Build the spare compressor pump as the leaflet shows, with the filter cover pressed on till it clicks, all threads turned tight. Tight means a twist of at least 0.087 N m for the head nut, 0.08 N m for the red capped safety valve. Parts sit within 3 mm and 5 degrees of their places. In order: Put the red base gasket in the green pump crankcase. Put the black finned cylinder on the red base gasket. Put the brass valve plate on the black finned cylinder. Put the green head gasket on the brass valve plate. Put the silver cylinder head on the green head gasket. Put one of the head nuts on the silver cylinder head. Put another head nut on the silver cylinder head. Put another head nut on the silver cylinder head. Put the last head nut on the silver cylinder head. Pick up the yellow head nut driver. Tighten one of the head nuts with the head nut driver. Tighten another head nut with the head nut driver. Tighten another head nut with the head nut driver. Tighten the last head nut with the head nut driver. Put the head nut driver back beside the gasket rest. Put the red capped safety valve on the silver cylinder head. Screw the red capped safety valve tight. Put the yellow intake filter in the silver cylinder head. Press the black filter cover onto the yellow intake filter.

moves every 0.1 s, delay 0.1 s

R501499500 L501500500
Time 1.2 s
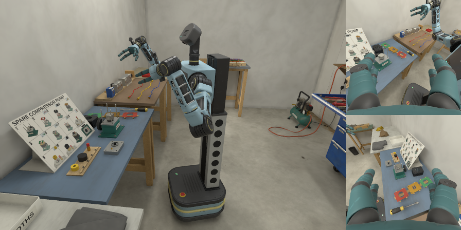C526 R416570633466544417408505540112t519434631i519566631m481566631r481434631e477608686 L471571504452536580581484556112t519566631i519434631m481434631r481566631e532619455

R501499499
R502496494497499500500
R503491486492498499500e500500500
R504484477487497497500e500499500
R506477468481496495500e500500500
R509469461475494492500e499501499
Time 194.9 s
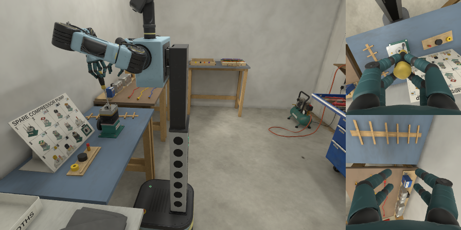C526 R392595624465593514406466492046t518469631i519531631m481531631r481469631e474547660 L395580536518598494462501408005t519509630i519488630m481489630r481507630e395523463

L502501498i502518491m502520489r502482490
Li502518491m502520489r502482490
L502501498499500499500i502518491m502520489r502482490
L502501498499502498500i502518491m502520489r502482490
L501501499502513497500i502518491m502520489r502482490
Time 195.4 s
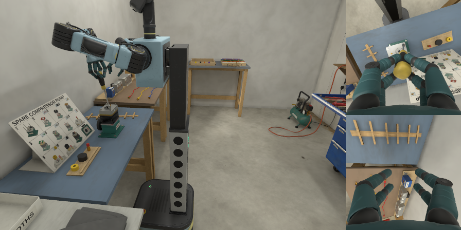C526 R392595623465593514406466492046t518469631i519531631m481531631r481469631e474547660 L395580536518598494462501408005t519509630i519488630m481489630r481507630e395523463

L501501499504526497500i502518491m502520490r502482491e498506502
L501501499507537496500i502518491m502520490r502482491
L502501499508542496500i502518491m502520490r502482491
L503501498508545497500i502518491m502520490r502482491
L505501498509546498500i502518491m502520490r502482491
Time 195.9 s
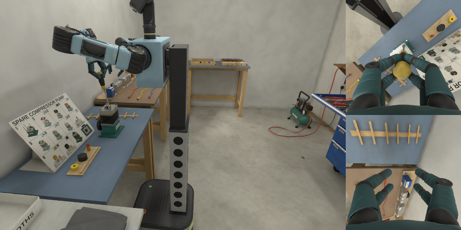C526 R392595624465593514406466492046t518469631i519531631m481531631r481469631e474548660 L395581536520598493425511435005t519509630i519488630m481489630r481507630e394526464

L506500497509548499500i502518491m502520490r502482491
L506499497509549499500i502518491m502520489r502482490
L506498497509549499500i502518491m502520489r502482490
L506499497508549499500i502518491m502520489r502482490
L507499498508550500500i502518491m502520489r502482490
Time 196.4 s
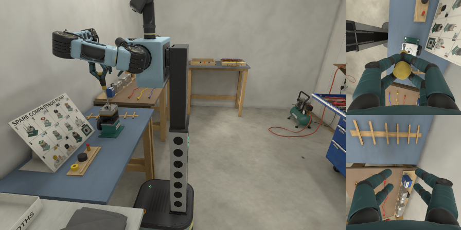C526 R392595624465593514406466492046t518469631i519531631m481531631r481469631e474548660 L397581536516598493401516505005t519509630i519488630m481489630r481507630e392531463

L507499498508552500500i502518491m502520489r502482490
L507499497508552500500i502518491m502520489r502482490e499505498
L507499497507553500500i502518491m502520489r502482490
L506499497507554500500i502518491m502520489r502482490
L506499496507555501500i502518491m502520489r502482490
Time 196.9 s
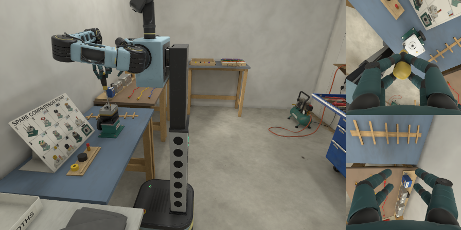C526 R392595624465593514406466492046t518469631i519531631m481531631r481469631e474547660 L399580535510599494437511577005t519509630i519488630m481489630r481507630e392534462

L507499496506556501500i502518491m502520489r502482490
L507499496506557501500i502518491m502520489r502482490
L507499497505559501500i502518491m502520489r502482490
L507499496505560501500i502518491m502520489r502482491
L506499496504562501500i502518491m502520489r502482491
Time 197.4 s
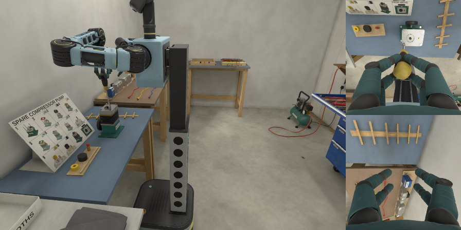C526 R392595624465593514406466492046t518469631i519531631m481531631r481469631e474547660 L402580534504600497520502598005t519509630i519488630m481489630r481507630e391538461

L506500496504563502500i502518491m502520489r502482490e501503496
L506500496503564502500i502518491m502520489r502482490e502495494
L506500495502564502500i502518491m502520489r502482490e502495494
L504500496502565502500i502518491m502520489r502482490e501501496
L502500497501566501500i502518491m502520489r502482490
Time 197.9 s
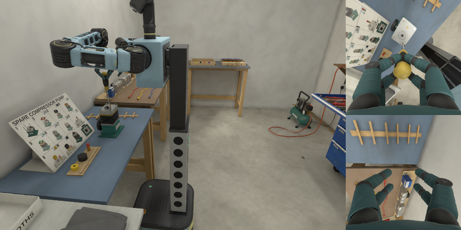C526 R392595624465593514406466492046t518469631i519531631m481531631r481469631e474548660 L404580533500600500589500546005t519509630i519488630m481489630r481507630e392539459

L501500498501567500500i502518491m502520489r502482490
L501500498500567500500i502518491m502520489r502482490e500502500
L500500498500567500500i502518491m502520489r502482490e501496499
L500501498500567500500i502518491m502520489r502482490
L500501498500568500500i502518491m502520489r502482490
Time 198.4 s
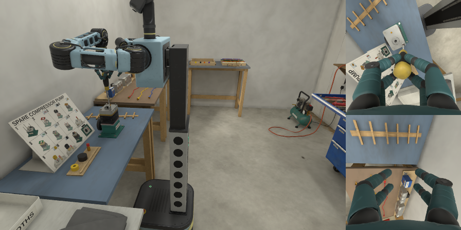C526 R392595624465593514406466492046t518469631i519531631m481531631r481469631e474548660 L404581533500600501579501439005t519509630i519488630m481489630r481507630e392540458

L500501499500565500500i502518491m502520489r502482490
L500501499500546500500i502518491m502520489r502482490
L501500499500523500500i502518491m502520489r502482490
Li502518491m502520489r502482490
Li502518491m502520489r502482490
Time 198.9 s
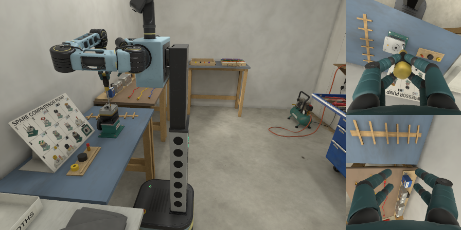C526 R392595624465593514406466492046t518469631i519531631m481531631r481469631e474548660 L403581533501600501519501402005t519509630i519488630m481489630r481507630e391543458

Li502518491m502520489r502482490
L501500499t499491495i502514494m502516492r502487493
Lt500497499i501505498m501505498r501495498
L501501499499500501500t500501500i500499500m500499500r500501500
L501504500t500503500i500497500m500497500r500503500
L502506500t500505500i500495500m500495500r500505500
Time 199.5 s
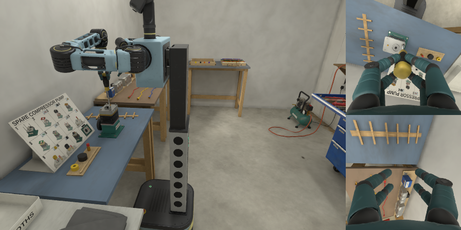C526 R392595623465593514406466492046t518469631i519531631m481531631r481469631e474548660 L404581533500600500519500402008t519511630i519486630m481487630r481508630e391543459

L501509499500493500500t499512500i500489500m500489500r500515500
L501510499500485500500t499513501i500488501m500487501r500516501
L501510498500472500500t500507501i500495501m500494501r500510501
L501508498500462500500m500499501r500503501e501496497
L501505498500449500500t500499500
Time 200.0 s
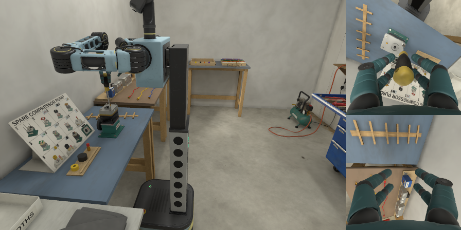C526 R392595623465593514406466492046t518469631i519531631m481531631r481469631e474548660 L404585533500600500541500409031t519524631i519476631m481476631r481523631e391544459

L501502499500439500500t500499500i500501500r500499500
L502500499500433500500
L501499499500431500500
L501499499500431501500
L501500498500430501500
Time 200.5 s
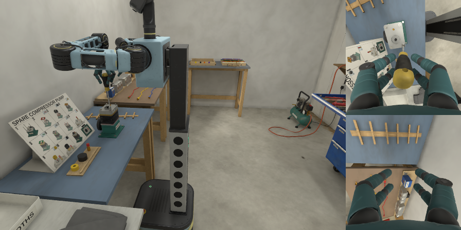C526 R392595624465593514406466492046t518469631i519531631m481531631r481469631e474548660 L404586533501600500598499482030t519523631i519477631m481477631r481523631e391542458

L501500498500430500500
L501500499500430500500e501492498
L501499499500431500500
L501499499500431501500
L501499499500430500500
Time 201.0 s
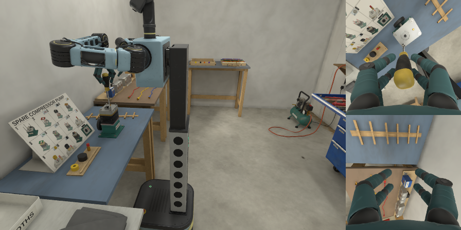C526 R392595623465593514406466492046t518469631i519531631m481531631r481469631e474547660 L404586533501600500570500571029t519523631i519477631m481477631r481523631e392538458

L501500498500430500500e503488498
L501500498500430500500
L501499499500431500500
L501499499500431500500
L501499499500431500500
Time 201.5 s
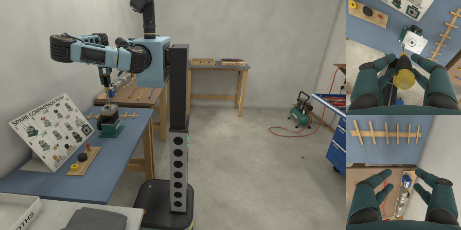C526 R392595624465593514406466492046t518469631i519531631m481531631r481469631e474548660 L404586533500600500460500592029t519523631i519477631m481477631r481523631e393534457

L501499499500430500500
L501497499500430500500
L501494499499430500500
L501491498499431500500e506481500
L502490499500431500500
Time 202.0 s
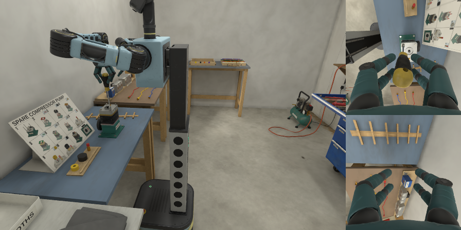C526 R392595623465593514406466492046t518469631i519531631m481531631r481469631e474548660 L404585533500600500400500507029t519523631i519477631m481477631r481523631e394529457

L502490499500430500500
L501492499500430500500
L500494498500434500500
L501497498500455500500
L501498499500478500500
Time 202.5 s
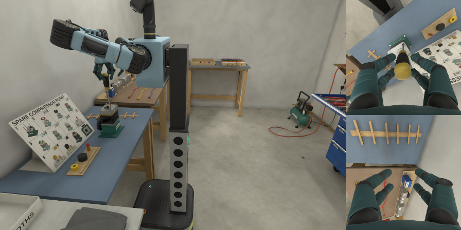C526 R392595624465593514406466492046t518469631i519531631m481531631r481469631e474548660 L404582533500600500444500417029t519523631i519477631m481477631r481523631e397521457

hold
hold
hold
L501500498501500500500t500496500i500505500m500506500r500495500
hold
Lt500495500i500505500m500506500r500495500
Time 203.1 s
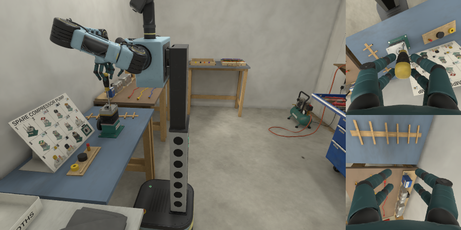C526 R392595624465593514406466492046t518469631i519531631m481531631r481469631e474548660 L404581533500600500454500411025t519521631i519479631m481480631r481520631e398520457

Lt500495500i500505500m500506500r500494500
Lt500496500i500505500m500506500r500495500
Lt500495500i500505500m500506500r500495500
Lt500501500i500506500m500501500r500495500
Lt500498499i500504498m500504498r500496498
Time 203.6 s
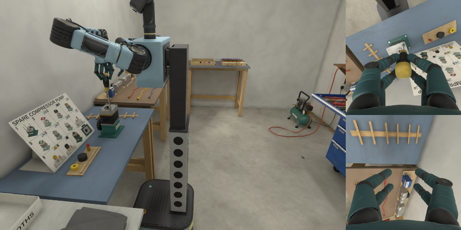C526 R392595624465593514406466492046t518469631i519531631m481531631r481469631e474548660 L404581533500600500454500411014t519515631i519485632m481486632r481514632e398520457

Lt500495498i500508496m500510496r500492496
Lt500491497i500512495m500514494r500487494
Li500512495
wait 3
L501499499
hold
L501499499500503500500
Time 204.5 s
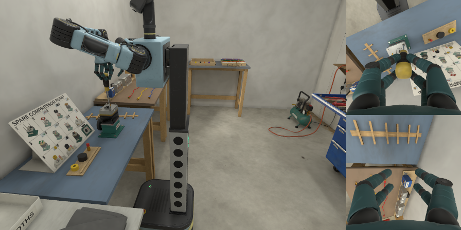C526 R392595624465593514406466492046t518469631i519531631m481531631r481469631e474548660 L404582533500600500454500411010t519513630i519487631m481489631r481512631e398520457

L501499499500510500500
L501499499500520500500
L501500498500531500500
L501500498500543500500
L501500499500554500500
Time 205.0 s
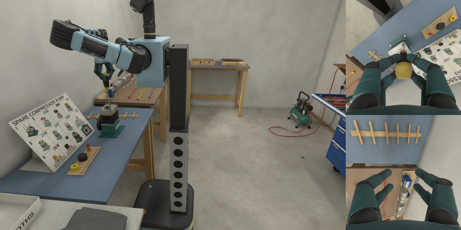C526 R392595624465593514406466492046t518469631i519531631m481531631r481469631e474548660 L404581533501600500431500427010t519513630i519487631m481489631r481512631e397521457

L501499499500562500500
L501499499500565500500
L501500499501566500500e496511500
L502500498501566500500
L502499498501567501500
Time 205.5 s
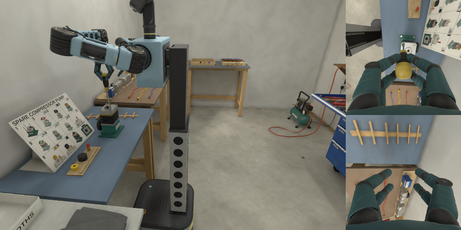C526 R392595624465593514406466492046t518469631i519531631m481531631r481469631e474548660 L403581533501600500401501515010t519513630i519487631m481489631r481512631e395527457

L501499498500567501500
L501499499500567500500
L501500499500566500500
L501499499500566500500
L501499499500566500500
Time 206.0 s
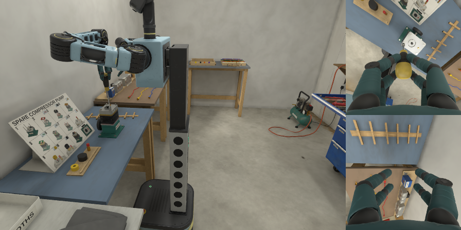C526 R392595624465593514406466492046t518469631i519531631m481531631r481469631e474548660 L404582533500600500463500593010t519513630i519487631m481489631r481512631e393532457

L501499499501567500500e498509501
L501500498501567500500
L502499498501567500500
L502499498500566500500
L501499499500566500500
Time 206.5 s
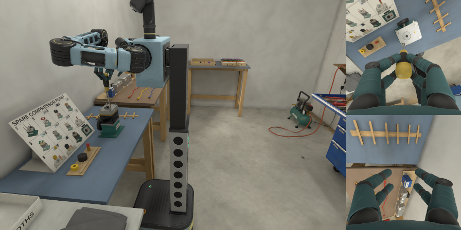C526 R392595623465593514406466492046t518469631i519531631m481531631r481469631e474548660 L404581533501600500561499579010t519513630i519487631m481489631r481512631e392537458

L501500499500566500500
L501500499500567500500
L501499499500567500500e499505502
L501499499501567500500e500501500
L501499498501566500500e501495497
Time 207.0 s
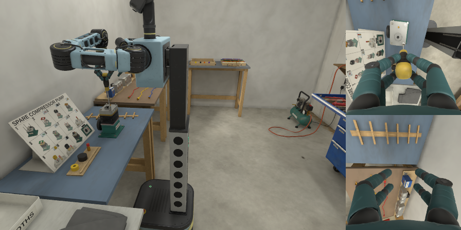C526 R392595624465593514406466492046t518469631i519531631m481531631r481469631e474548660 L404581533500600500599500487010t519513630i519487631m481489631r481513631e391541459

L501499498500566500500
L501499499500566500500
L501499499500567500500
L501499499500567500500e499506501
L501499498500554500500
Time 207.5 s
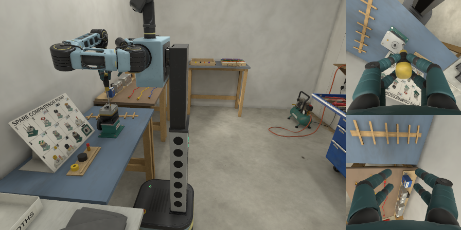C526 R392595624465593514406466492046t518469631i519531631m481531631r481469631e474547660 L404581533501600500540500408010t519513630i519487631m481489631r481513631e391542459

L501499499500532500500
hold
hold
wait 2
L502500498t500497499i500506498m500506498r500494498
Lt500499500i500499500m500501500r500501500
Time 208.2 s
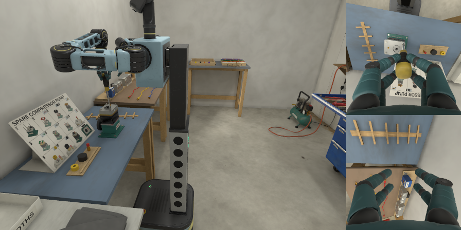C526 R392595624465593514406466492046t518469631i519531631m481531631r481469631e474547660 L404581533501600500502500400010t519513630i519487631m481489631r481513631e391543460

Lt500502500i500498500m500498500r500502500
Lt500504500i500496500m500496500r500504500
Lt500509500i500492500m500490500r500508500
Lt499509500i500491500m500489500r500509500
Lt499505500i500492500m500490499r500506500
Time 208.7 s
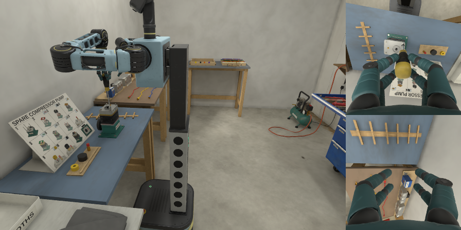C526 R392595624465593514406466492046t518469631i519531631m481531631r481469631e474547660 L404582533501600500502500400020t519518631i519482631m481484631r481517631e391543459

Lt500501500i500497500m500496500r500502500
L501501499i500501500m500500501
L501504499i500501500m500502500
L501507499500496500500i500501500
L501509498500490500500
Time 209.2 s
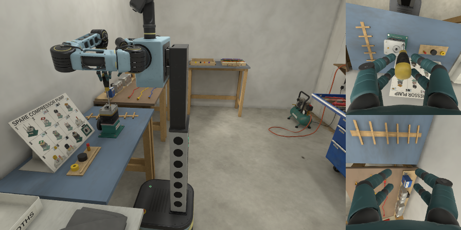C526 R392595624465593514406466492046t518469631i519531631m481531631r481469631e474547660 L404582533501600500502500400030t519523631i519477631m481476631r481523631e391543459

L501509498501480500500
L501509499501469501500
L501506499500457501500
L501503499500446500500
L501501499500438500500
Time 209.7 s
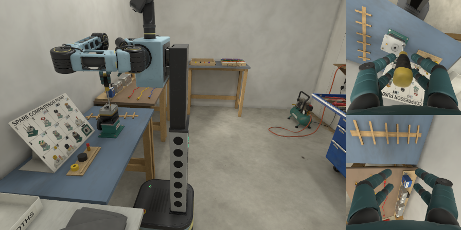C526 R392595623465593514406466492046t518469631i519531631m481531631r481469631e474547660 L404586533500600500538500407030t519523631i519477631m481478631r481523631e391544459

L501500499500435500500e501491498
L501500498500434500500
L501499498500434500500
L501499498500433500500
L501499499500433500500
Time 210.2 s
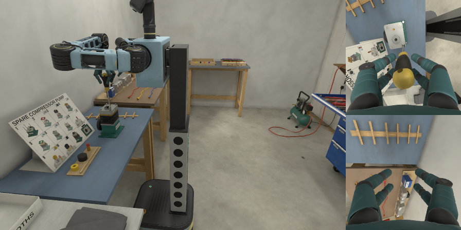C526 R392595624465593514406466492046t518469631i519531631m481531631r481469631e474547660 L404586533500600500598500481030t519523631i519477631m481478631r481523631e391541458

L501500499500434500500
L501500499500434500500
L501500498500434501500
L501499498500433501500e502489499
L502499499500433500500
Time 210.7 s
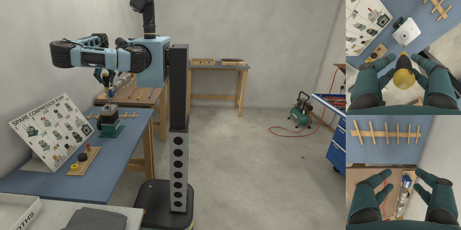C526 R392595624465593514406466492046t518469631i519531631m481531631r481469631e474547660 L404586533500600500567500575030t519523631i519477631m481478631r481523631e392539458

L501499499500434500500
L501500499500434500500
L501500499500434500500
L501500498500433500500
L501500498500433500500e503489498
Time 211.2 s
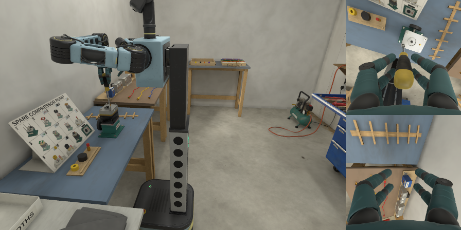C526 R392595624465593514406466492046t518469631i519531631m481531631r481469631e474547660 L404586533500600500480500598030t519523631i519477631m481478631r481523631e393535457

L501498499500434500500
L501497499500434500500
L501495499500434500500
L501493499500433500500
L501491499500434500500e506482500
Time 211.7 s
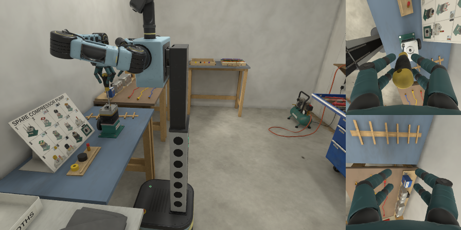C526 R392595624465593514406466492046t518469631i519531631m481531631r481469631e474548660 L404586533500600500403500522030t519523631i519477631m481478631r481523631e394530457

L501490499500434500500
L501491498500434500500
L501492499500433500500
L501495499500446500500
L501497499500468499500
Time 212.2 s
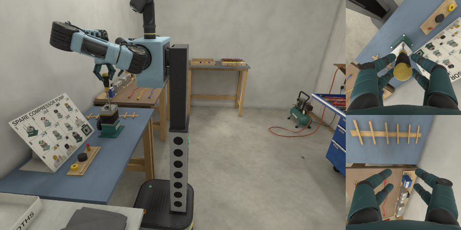C526 R392595624465593514406466492046t518469631i519531631m481531631r481469631e474548660 L404582533500600500431500427029t519523631i519477631m481478631r481523631e397522457

hold
L501500498500497500500
hold
hold
hold
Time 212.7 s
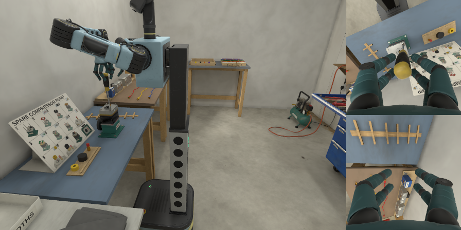C526 R392595624465593514406466492046t518469631i519531631m481531631r481469631e474548660 L404581533500600500454500411029t519523631i519477631m481478631r481523631e398520457

Lt500496500i500505500m500504500r500495500
hold
Lt500496500i500505500m500504500r500495500
Lt500496500i500505500m500504500r500495500
Lt500496500i500505500m500504500r500495500
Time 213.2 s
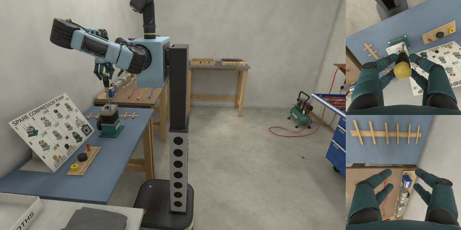C526 R392595624465593514406466492046t518469631i519531631m481531631r481469631e474548660 L404582533500600500454500411020t519519631i519482631m481481631r481518631e398520457

Lt500496500i500505500m500504500r500495500
Lt500496500i500505500m500504500r500495500
Lt500496500i500501500m500504500r500499500
Lt500496501i500499500m500504501
Lt499500500i500502499m500501500r500497499
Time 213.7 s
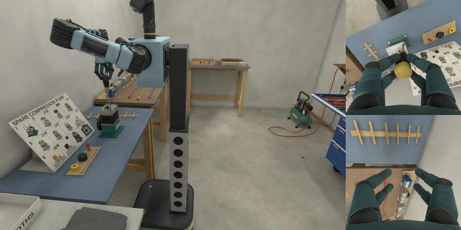C526 R392595624465593514406466492046t518469631i519531631m481531631r481469631e474548660 L404581533500600500454500411010t519512631i519486631m481486631r481514632e398520457

Lt500498499i500508497m500505498r500491497
Lt500495497i500514495m500510495r500487495
Lt500493496i500514494m500512494r500486494
Li500512495m500511495
hold
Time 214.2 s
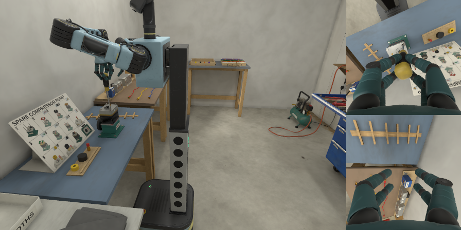C526 R392595624465593514406466492046t518469631i519531631m481531631r481469631e474548660 L404582533500600500454500411005t519511630i519489630m481489630r481512631e398520457

Lt500494498
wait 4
L501499499500504500500t500497499i500507498m500506498r500491497
L501499499500510500500
L501499499500520500500
L501499499501531500500i500508497
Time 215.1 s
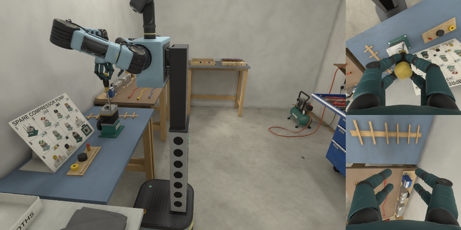C526 R392595624465593514406466492046t518469631i519531631m481531631r481469631e474548660 L404581533500600500447500415006t519511630i519488631m481488630r481512631e397520457

L501499498501543500500
L501499498500554500500t499496498i500509496m500508496r500490495
L501500498500562500500t499495498i500511496m500509496r500489495
L501500499500565500500t500494498i500512495m500510496r500487495
L501499499500566500500m500510496r500488495
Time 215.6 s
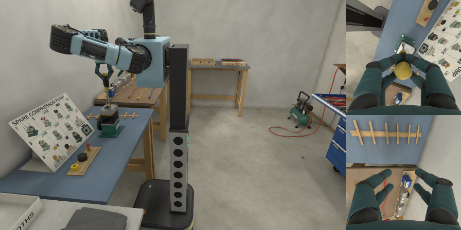C526 R392595623465593514406466492046t518469631i519531631m481531631r481469631e474548660 L404581533501600500406501465006t519511630i519489631m481489630r481511631e396525457

L502499499500567500500e496510501
L502499499501567500500
L501499499501567501500
L501500499501566501500
L501500498500566501500
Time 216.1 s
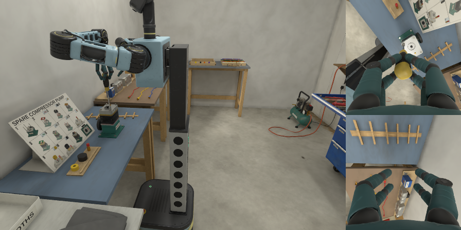C526 R392595624465593514406466492046t518469631i519531631m481531631r481469631e474547660 L404581533500600500429500571005t519510630i519489631m481489630r481511631e394531457

L502499499500566500500
L501499499500567500500
L501499499500567500500e498508501
L501499498500567500500
L501499498500566500500
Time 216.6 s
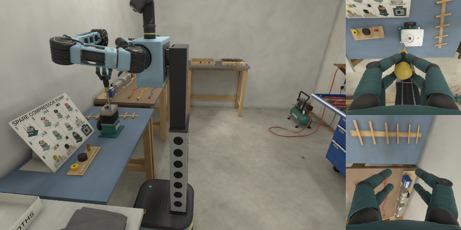C526 R392595624465593514406466492046t518469631i519531631m481531631r481469631e474547660 L404581533500600500525500597005t519510630i519489631m481489630r481511631e392536458

L501500499500566500500
L501499499500566500500
L501499499501567500500
L501499498500567500500
L501500498500567500500e499506500
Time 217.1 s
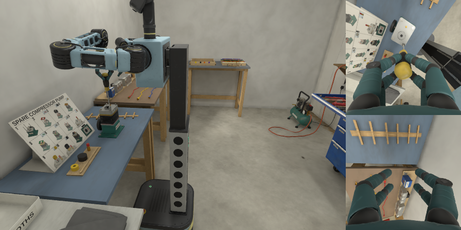C526 R392595624465593514406466492046t518469631i519531631m481531631r481469631e474548660 L404581533500600500596500528005t519510630i519489631m481489630r481511631e391540459

L502500499500567500500e501493500
L502499499500567500500
L501499499500566500500
L501499498500566500500
L501499498500566500500
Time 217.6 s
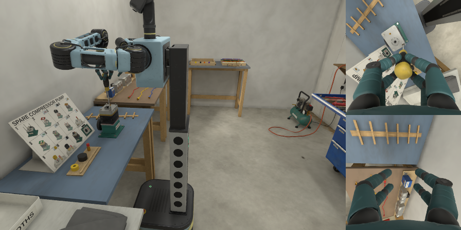C526 R392595624465593514406466492046t518469631i519531631m481531631r481469631e474548660 L404581533500600500573500432005t519510630i519489631m481489630r481511631e391540459

L501499498500567500500e499507501
L501499499500554500500
L501499499500532500500
L501499499500513500500
Lt499496498i500510496m500508497r500490496
